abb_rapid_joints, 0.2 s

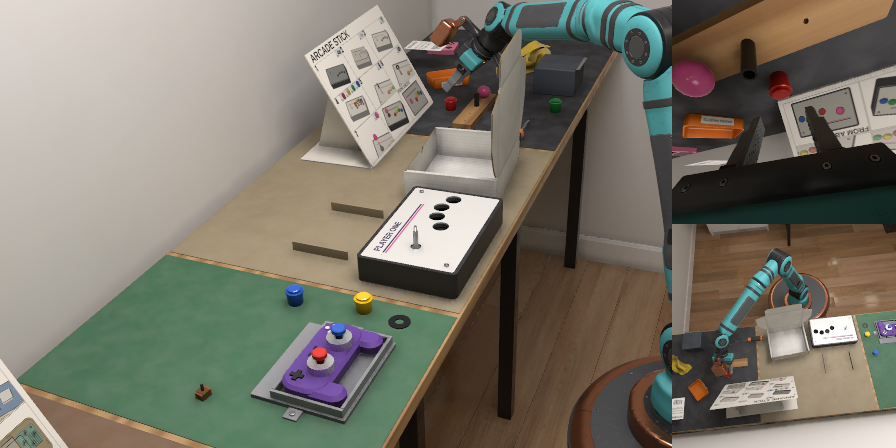R joints 26 17 87 32 46 -52, 885 -317 927, 63 11 -77, -16 99 1, 54. Base. Camera -312 1335 1680, 62 -61 -49, -73 -68 -8
MoveAbsJ [26.5,16.9,87.5,31.6,45.8,-51.8], vmax, fine, tool0;
g_MoveTo 53.5;
Set_base [0.0,0.0,0.0];

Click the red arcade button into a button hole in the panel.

MoveAbsJ [26.4,17.2,88.3,32.3,44.5,-52.7], vmax, fine, tool0;
Set_base [0.0,0.1,0.0];
